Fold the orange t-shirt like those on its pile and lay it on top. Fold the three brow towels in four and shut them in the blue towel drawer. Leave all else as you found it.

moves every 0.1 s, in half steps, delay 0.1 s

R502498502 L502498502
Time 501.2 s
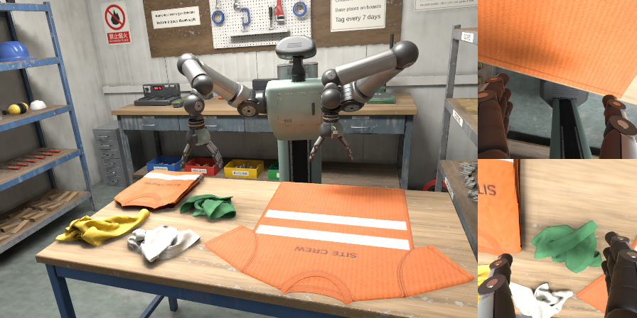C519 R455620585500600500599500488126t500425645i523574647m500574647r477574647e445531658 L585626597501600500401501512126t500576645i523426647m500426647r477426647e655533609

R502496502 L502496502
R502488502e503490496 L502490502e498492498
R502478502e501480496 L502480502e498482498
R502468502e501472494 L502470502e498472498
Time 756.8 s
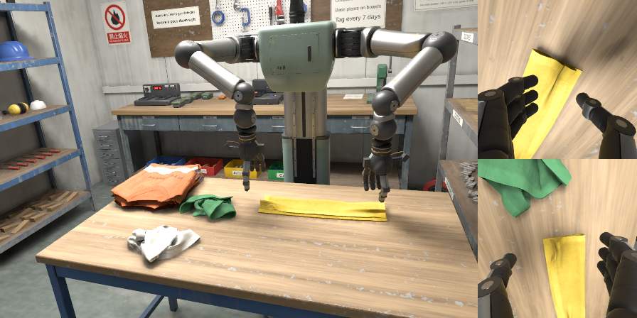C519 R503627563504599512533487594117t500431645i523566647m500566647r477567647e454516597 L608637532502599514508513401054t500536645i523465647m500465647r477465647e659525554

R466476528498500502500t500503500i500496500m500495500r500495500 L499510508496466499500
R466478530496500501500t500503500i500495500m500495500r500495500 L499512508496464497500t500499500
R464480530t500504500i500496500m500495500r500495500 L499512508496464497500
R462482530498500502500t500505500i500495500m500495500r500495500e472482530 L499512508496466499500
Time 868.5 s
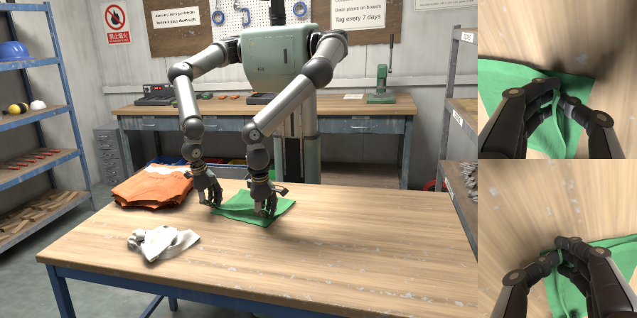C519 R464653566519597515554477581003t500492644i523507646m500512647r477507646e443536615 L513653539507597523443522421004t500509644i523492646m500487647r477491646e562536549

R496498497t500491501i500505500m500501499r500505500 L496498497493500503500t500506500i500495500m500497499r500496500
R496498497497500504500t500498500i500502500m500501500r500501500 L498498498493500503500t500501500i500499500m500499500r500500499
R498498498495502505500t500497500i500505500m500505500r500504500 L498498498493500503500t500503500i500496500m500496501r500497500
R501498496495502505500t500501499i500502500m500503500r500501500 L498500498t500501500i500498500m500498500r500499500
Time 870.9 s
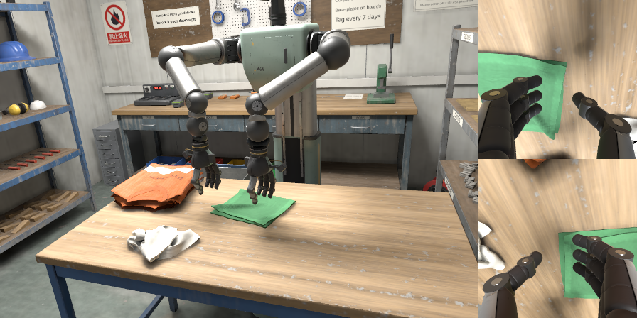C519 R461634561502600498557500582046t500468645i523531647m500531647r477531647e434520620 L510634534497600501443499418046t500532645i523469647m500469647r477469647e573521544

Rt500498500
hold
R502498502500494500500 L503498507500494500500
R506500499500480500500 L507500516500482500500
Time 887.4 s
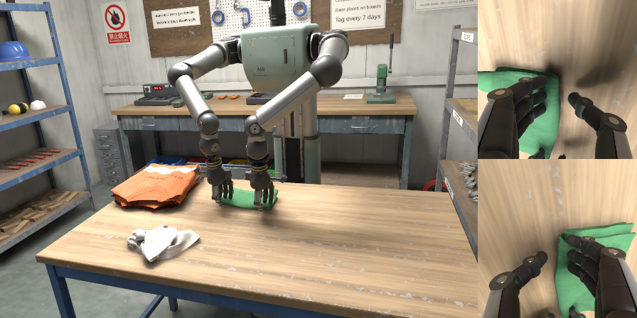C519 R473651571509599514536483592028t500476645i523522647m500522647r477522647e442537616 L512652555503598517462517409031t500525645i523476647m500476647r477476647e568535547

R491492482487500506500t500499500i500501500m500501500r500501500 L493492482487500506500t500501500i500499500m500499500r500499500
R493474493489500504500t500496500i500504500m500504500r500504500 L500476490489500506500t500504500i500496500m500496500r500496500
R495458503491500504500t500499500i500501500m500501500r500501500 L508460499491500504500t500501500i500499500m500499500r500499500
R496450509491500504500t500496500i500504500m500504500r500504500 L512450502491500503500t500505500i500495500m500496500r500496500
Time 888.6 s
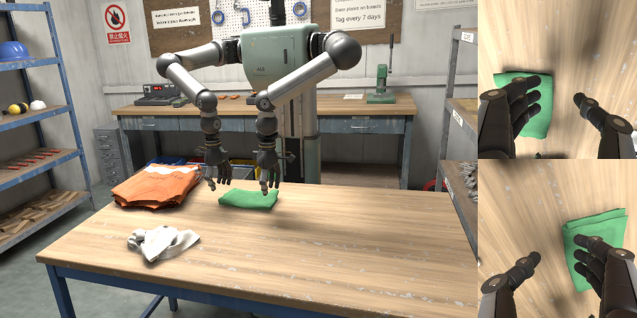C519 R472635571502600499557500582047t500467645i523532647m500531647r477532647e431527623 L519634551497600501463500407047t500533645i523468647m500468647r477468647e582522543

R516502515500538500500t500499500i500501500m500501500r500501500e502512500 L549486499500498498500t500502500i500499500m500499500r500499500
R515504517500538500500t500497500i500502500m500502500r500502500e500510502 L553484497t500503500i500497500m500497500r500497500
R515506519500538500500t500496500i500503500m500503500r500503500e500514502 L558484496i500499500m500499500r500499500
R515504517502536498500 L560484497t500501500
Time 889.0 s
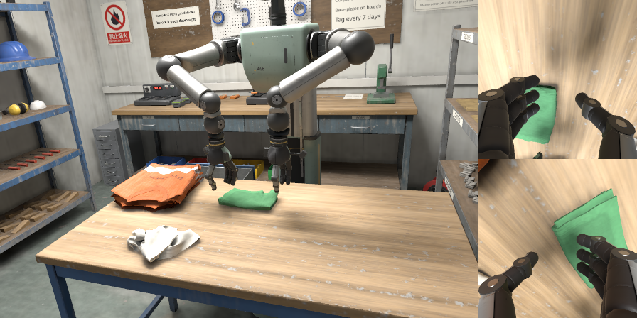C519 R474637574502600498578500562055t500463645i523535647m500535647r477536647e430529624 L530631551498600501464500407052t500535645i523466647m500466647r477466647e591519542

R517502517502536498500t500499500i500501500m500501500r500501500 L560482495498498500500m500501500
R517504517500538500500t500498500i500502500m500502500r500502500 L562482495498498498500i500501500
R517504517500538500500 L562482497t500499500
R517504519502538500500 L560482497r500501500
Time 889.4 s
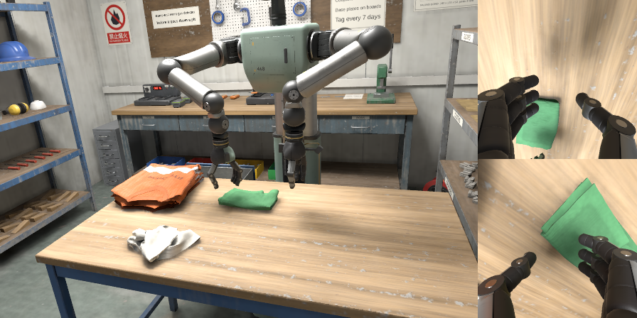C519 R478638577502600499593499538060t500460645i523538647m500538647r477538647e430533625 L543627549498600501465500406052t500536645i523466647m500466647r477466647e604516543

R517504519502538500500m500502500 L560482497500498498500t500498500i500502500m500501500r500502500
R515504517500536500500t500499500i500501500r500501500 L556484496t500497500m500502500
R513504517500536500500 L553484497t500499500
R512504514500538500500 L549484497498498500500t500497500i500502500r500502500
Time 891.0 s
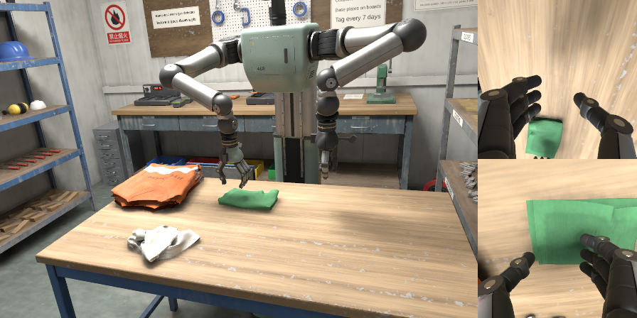C519 R485640584501600500593499462065t500458645i523540647m500540647r477540647e431538625 L569620547499600500467500406046t500533645i523469647m500469647r477469647e633513552

R505520505500506500500
R509528506500506500500
R509532504500506500500
R509532504500506500500
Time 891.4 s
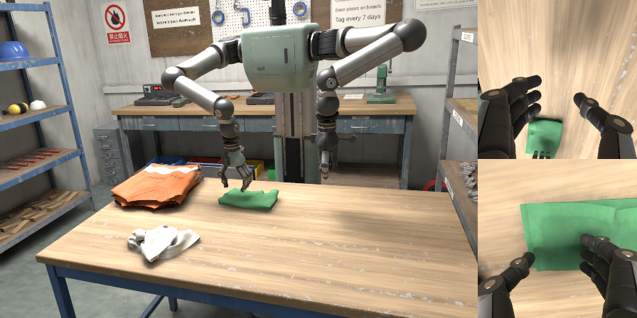C519 R487645585501600500591499459065t500458645i523540647m500540647r477540647e433541624 L569620547499600500467500406046t500533645i523469647m500469647r477469647e633513552

R506528503498506500500
R503524505
R499520504
R499518504500500500500
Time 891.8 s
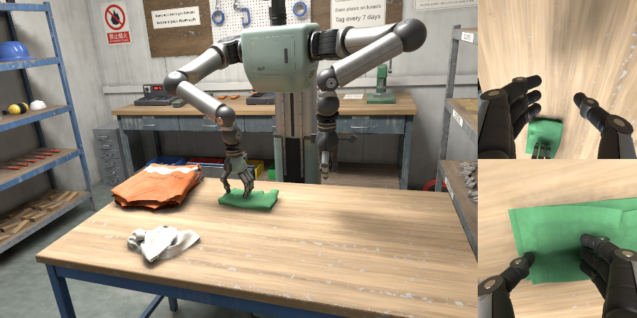C519 R488651585501600500590499456065t500458645i523540647m500541647r477540647e435546624 L569620547499600500467500406046t500533645i523469647m500469647r477469647e633513552

R500516502
R500512502
R500508502
R500506502t500499500i500501500
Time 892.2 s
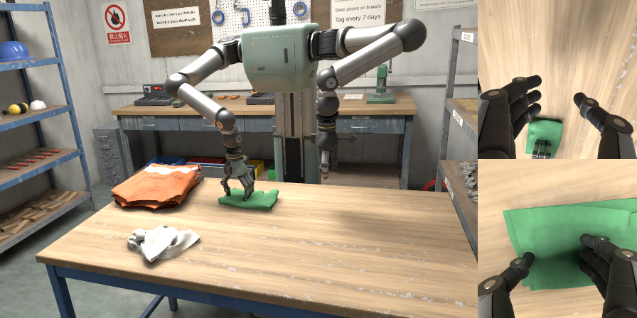C519 R488654585501600500590499456065t500458645i523540647m500540647r477540647e435548624 L569620547499600500467500406046t500533645i523469647m500469647r477469647e633513552

Rr500501500
hold
Rt500502500i500499500m500498500r500499500
Rt500503500
Rt500509500i500496500m500496500r500496500
Rt500514498i500493499m500493499r500493499
Rt500515498i500492499m500492499r500492499
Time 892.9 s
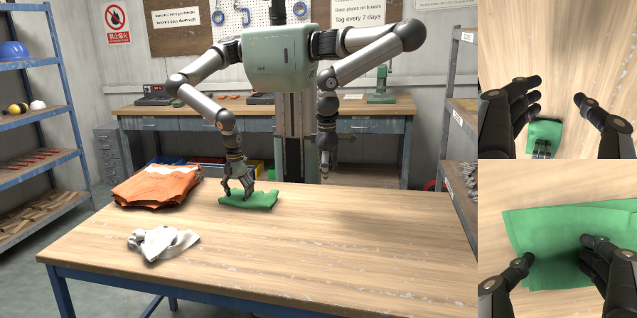C519 R488654585501600500590499456063t500459645i523539647m500539647r477539647e436548624 L569620547499600500467500406046t500533645i523469647m500469647r477469647e633513552

Rt500513498i500491499m500492499r500491499
Rt500511498i500492499m500492499r500491499
Rt500509499i500492500m500492500r500492500
Rt500507499i500493500m500493500r500493500
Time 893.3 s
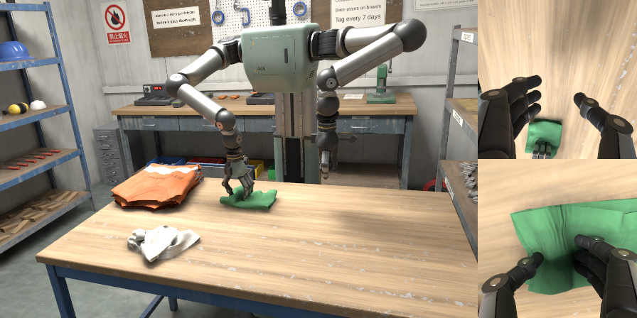C519 R488654585501600500590499456041t500473643i523531646m500531645r477531646e436548624 L569620547499600500467500406046t500533645i523469647m500469647r477469647e633513552

Rt500506499i500493500m500494500r500494500
Rt500506500i500494500m500494500r500494500
Rt500506499i500494499m500494499r500494499
Rt500506499i500494499m500494499r500494499
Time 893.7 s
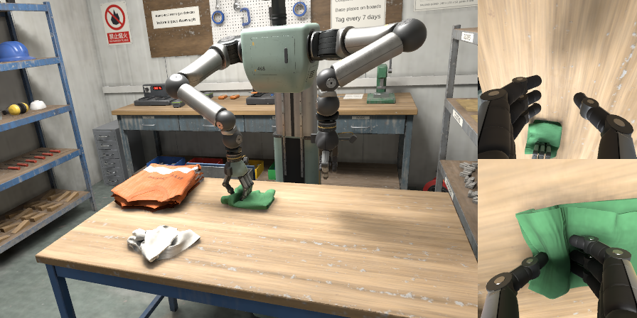C519 R488654585501600500590499456029t500479642i523525646m500525646r477525646e436548624 L569620547499600500467500406046t500533645i523469647m500469647r477469647e633513552

Rt500507498i500494499m500493499r500494499
Ri500494499
Rt500507499r500495500
Ri500495500m500494500r500495500
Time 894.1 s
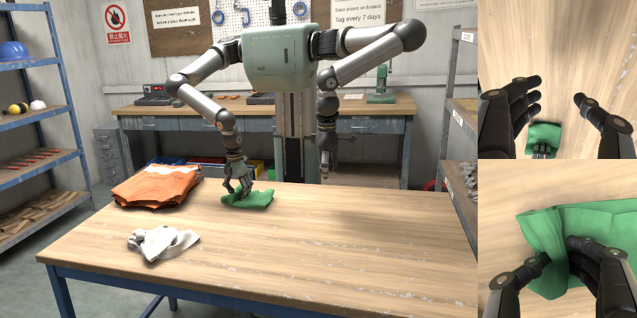C519 R488654585501600500590499456023t500481642i523520645m500522645r477520645e436548625 L569620547499600500467500406046t500533645i523469647m500469647r477469647e633513552

Rt500507498m500494499
Rt500508498i500495500m500493499r500495499
Ri500495499r500494499
Ri500495499m500493499
Rt500508498i500495499m500493499
Rt500509497r500495499
Ri500495499m500492498r500495499
Ri500495499
Rt500509497r500495499
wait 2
Ri500495499r500495499
hold
R497498506t500510497m500492498
R499490504i500495498
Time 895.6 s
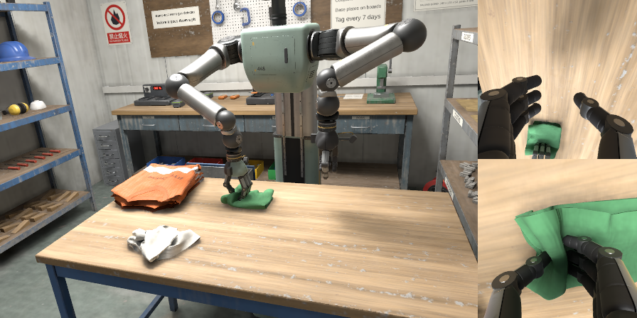C519 R488654585501600500590499456020t500482644i523517646m500520646r477517646e436548625 L569620547499600500467500406046t500533645i523469647m500469647r477469647e633513552

R503482505i500495498r500494498e504484491
R508472503i500494498m500492498e504480489
R508464501
R508460503502500502500t500510496
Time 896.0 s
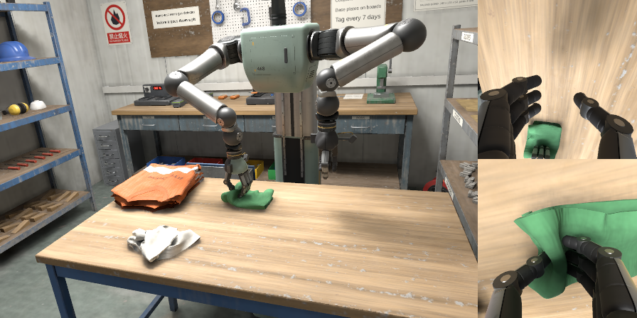C519 R489651585501600500590499456018t500483644i523516646m500518646r477516646e435545624 L569620547499600500467500406046t500533645i523469647m500469647r477469647e633513552

R506458503
R506458503e500470490
R501454504e496458491
R498452514500498500500e493454495
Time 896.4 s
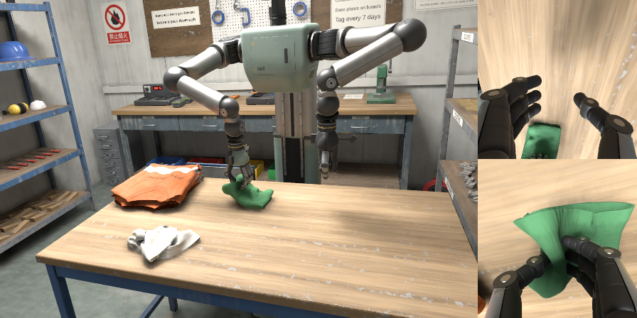C519 R490642585500600500590500456017t500483644i523515646m500518646r477516646e435540622 L569620547499600500467500406046t500533645i523469647m500469647r477469647e633513552

R490448523500496500500e483454505
R484446532500496500500e477450512
R481442537500496500500e477440514
R478440541500496500500e474438520
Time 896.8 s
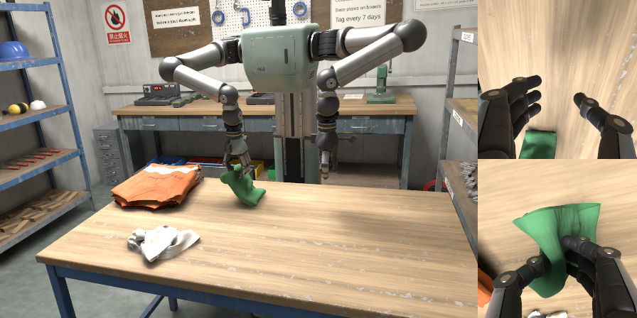C519 R489631589500600500591500458017t500483644i523515646m500518646r477515646e431529623 L569620547499600500467500406046t500533645i523469647m500469647r477469647e633513552

R478442543502496500500e478436522
R478446543502496500500e479440525
R481456537500496500500e477456528
R484464530500496500500
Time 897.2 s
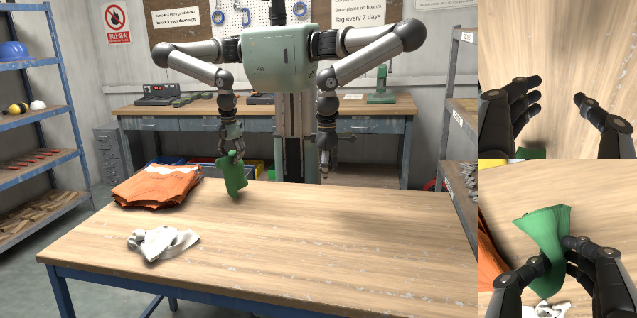C519 R484619597500600500592501460017t500483644i523515646m500518646r477515646e426515628 L569620547499600500467500406046t500533645i523469647m500469647r477469647e633513552

R490476521
R496490509
R497496504
hold
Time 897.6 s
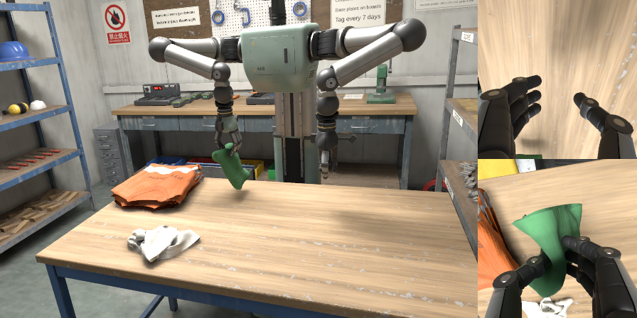C519 R482614602500600500592500462017t500483644i523515646m500518646r477515646e423512632 L569620547499600500467500406046t500533645i523469647m500469647r477469647e633513552

hold
hold
hold
hold
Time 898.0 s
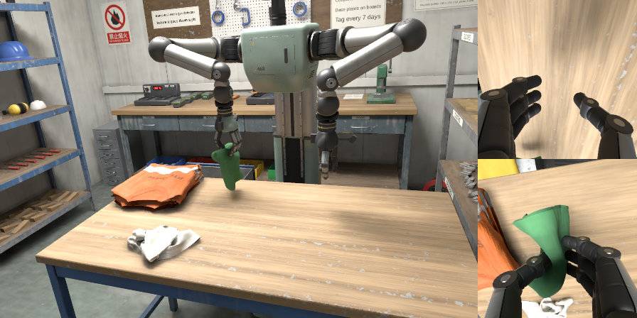C519 R482614601500600500592501462017t500483644i523515646m500518646r477515646e423511632 L569620547499600500467500406046t500533645i523469647m500469647r477469647e633513552

hold
hold
hold
hold
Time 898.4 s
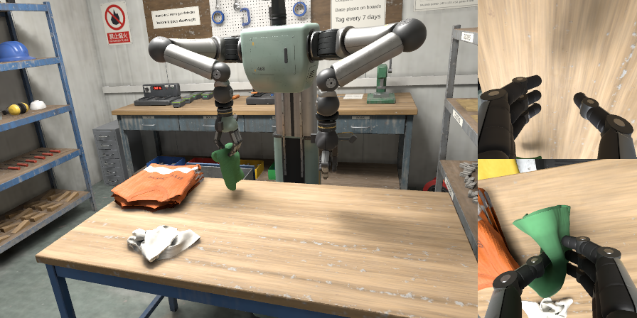C519 R482614601500600501592501462017t500483644i523515646m500518646r477515646e423511632 L569620547499600500467500406046t500533645i523469647m500469647r477469647e633513552

hold
hold
hold
hold
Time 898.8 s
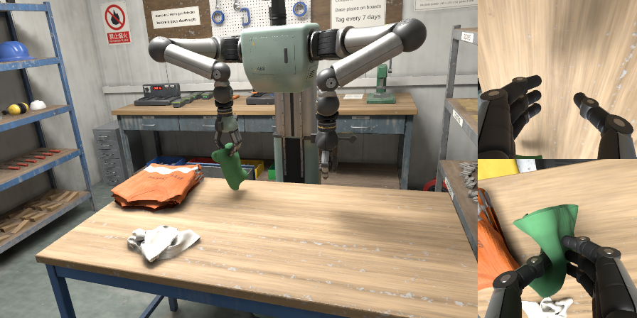C519 R482614601500600501592501462017t500483644i523515646m500518646r477515646e423511632 L569620547499600500467500406046t500533645i523469647m500469647r477469647e633513552

hold
hold
hold
hold
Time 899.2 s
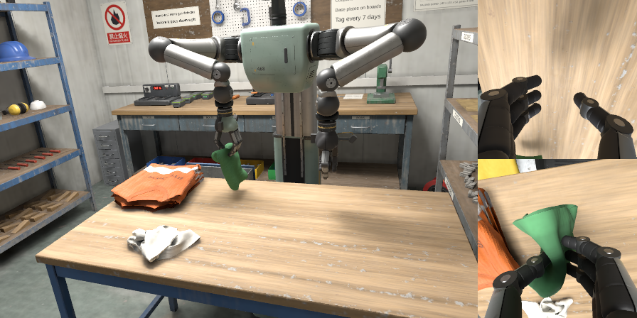C519 R482614601500600501592501462017t500483644i523515646m500518646r477515646e423511632 L569620547499600500467500406046t500533645i523469647m500469647r477469647e633513552

hold
hold
hold
hold
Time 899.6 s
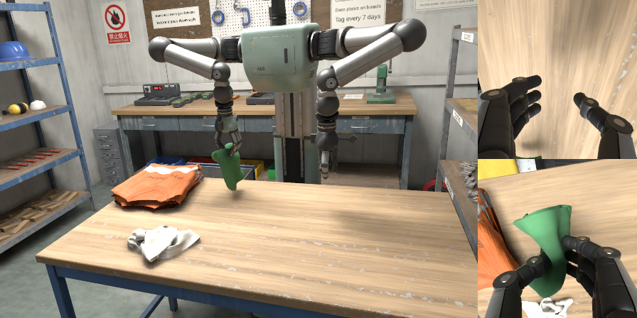C519 R482614601500600501592501462017t500483644i523515646m500518646r477515646e423511632 L569620547499600500467500406046t500533645i523469647m500469647r477469647e633513552

hold
B499500500
B492499498
B479498495
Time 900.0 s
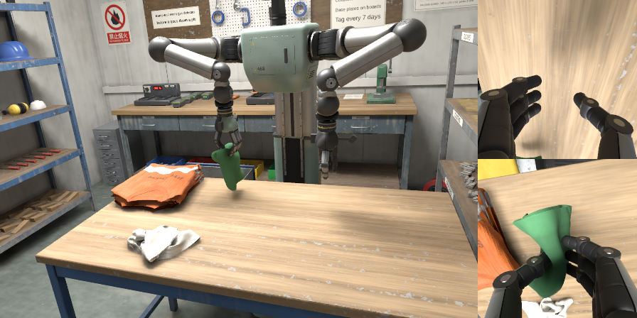C519 R482614601500600501592501462017t500483644i523515646m500518646r477515646e423511632 L569620547499600500467500406046t500533645i523469647m500469647r477469647e633513552

B465496491
R504494513498498500500 L504492513498500500500 B454495489
B445494487
B441494486
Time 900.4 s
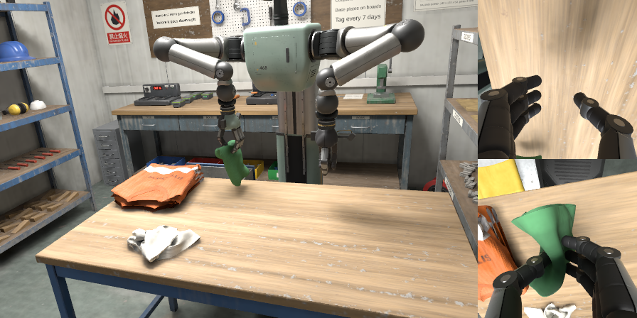C519 R485614615500600501592500460017t500483644i523515646m500518646r477515646e427511647 L571620559500600501465500406046t500533645i523469647m500469647r477469647e636513563

R500500500 L500500500 B439494485
B442494485
B449495487
B457496490
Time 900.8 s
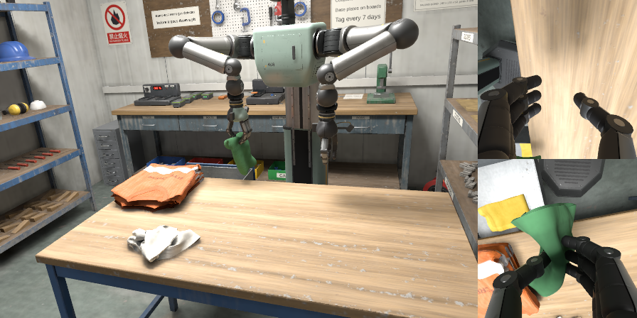C519 R494614643500600500590500456017t500483644i523515646m500518646r477515646e437512677 L577620583500600500461500408046t500533645i523469647m500469647r477469647e641513583

B468497492
B481498495
hold
hold
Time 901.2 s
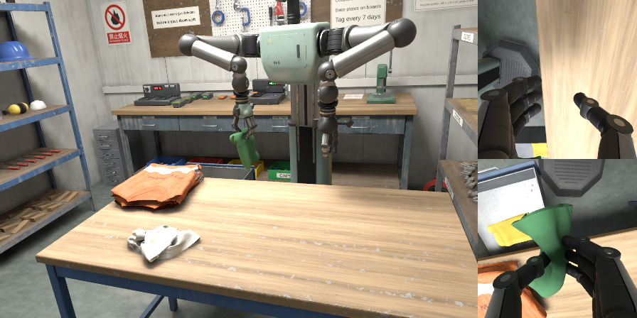C519 R499613658500600500589500454017t500483644i523515646m500518646r477515646e443512693 L581620596500600500459500409046t500533645i523469647m500469647r477469647e644513594

hold
hold
hold
hold
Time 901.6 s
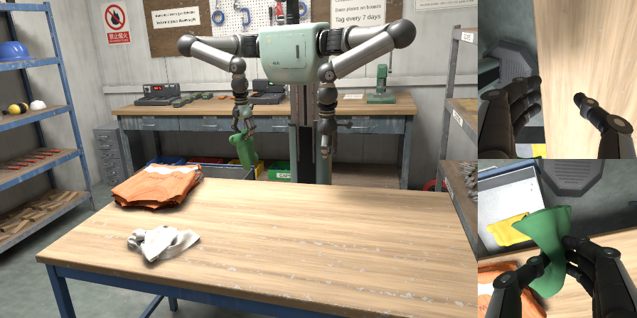C519 R498614656500600501589500454017t500483644i523515646m500518646r477515646e443512693 L580621594500600501459501409046t500533645i523469647m500469647r477469647e645513594

hold
hold
hold
hold
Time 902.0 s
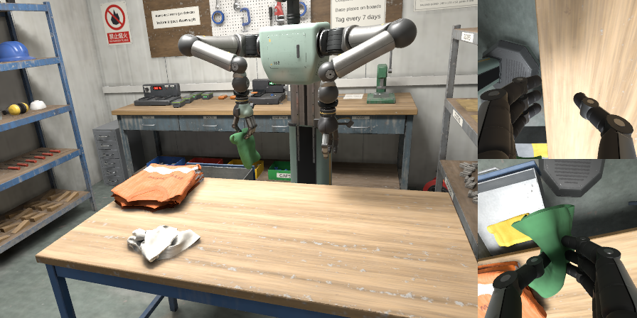C519 R499614657500600500589500454017t500483644i523515646m500518646r477515646e443511693 L581620595500600500459500409046t500533645i523469647m500469647r477469647e645513594

R492502513500498500500
R481506525500496500500
R473510536498496500500
R466512541498496500500
